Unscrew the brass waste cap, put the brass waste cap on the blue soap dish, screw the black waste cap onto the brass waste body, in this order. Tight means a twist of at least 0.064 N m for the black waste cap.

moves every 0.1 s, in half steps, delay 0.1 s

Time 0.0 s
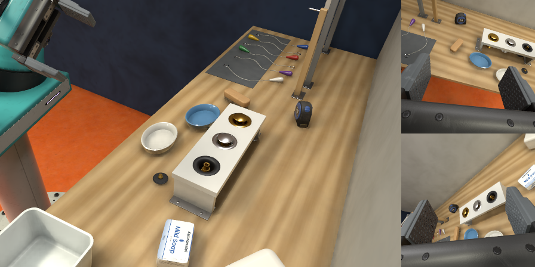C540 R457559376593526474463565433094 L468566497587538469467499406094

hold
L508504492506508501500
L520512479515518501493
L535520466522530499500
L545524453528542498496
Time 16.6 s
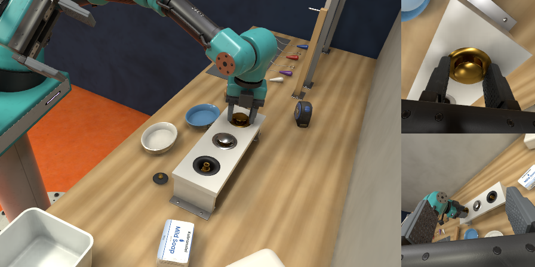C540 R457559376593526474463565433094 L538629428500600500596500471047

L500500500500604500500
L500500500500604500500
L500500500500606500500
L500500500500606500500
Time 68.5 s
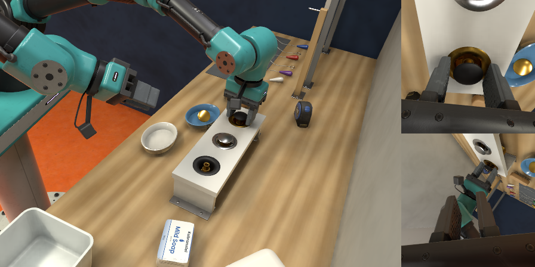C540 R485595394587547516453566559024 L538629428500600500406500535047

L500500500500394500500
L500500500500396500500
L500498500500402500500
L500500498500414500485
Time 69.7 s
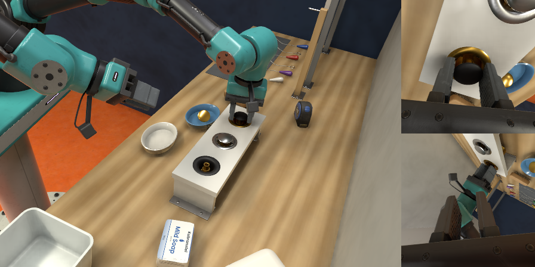C540 R485595393587547516453566559024 L538628428500600500407500537036

L500500500500606500500
L500500500500606500500
L500500500500608500500
L500500500500604500500
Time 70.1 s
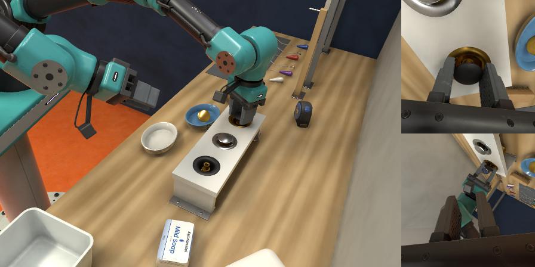C540 R485595393587547516453566559024 L538629428500600500461500592036

L500500500500606500500
L500500500500606500500
L500500500500604500500
L500500500500606500500
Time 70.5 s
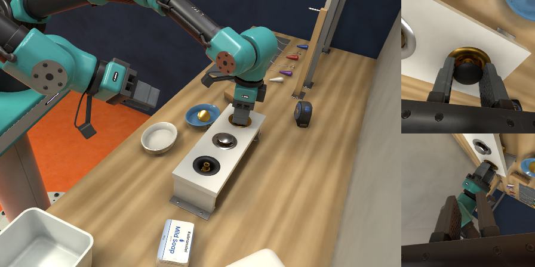C540 R485595393587547516453566559024 L538629428500600500539500592036

L500500500500604500500
L500500500500608500500
L500500500500606500500
L500500500500604500500
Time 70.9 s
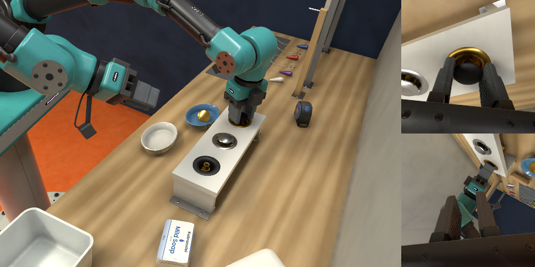C540 R485595393587547516453566559024 L538629428500600500593500537036

L500500500500604500500
L500500500500604500500
L500500500500606500500
L500500500500606500500
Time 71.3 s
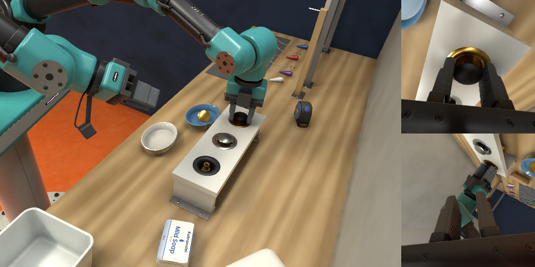C540 R485595393587547516453566559024 L538629428500600500592500460036

L500500500500608500500
L500500500500606500500
L500500500500606500500
L500500500500606500500
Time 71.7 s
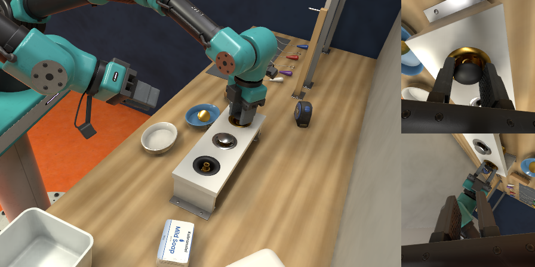C540 R485595393587547516453566559024 L538629428500600500535500406036

L500500500500606500500
L500500500500598500500
L500500500500588500500
L500500500500568500500
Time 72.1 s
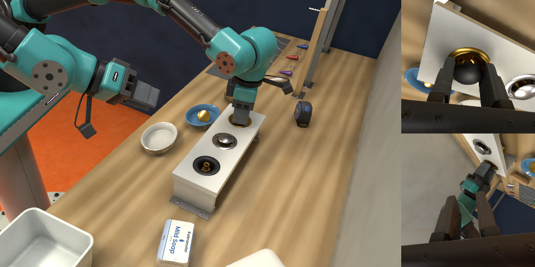C540 R485595393587547516453566559024 L538629428500600500463500407036

L500500500500534500500
hold
hold
L500500500500478500510
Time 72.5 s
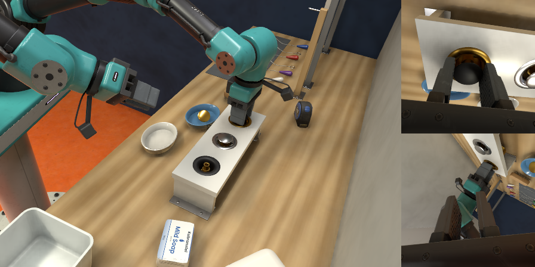C540 R485595393587547516453566559024 L538629428500600500450500414036

L500500500500454500500
L500500500500428500500
L500500500500406500500
L500500500500398500500
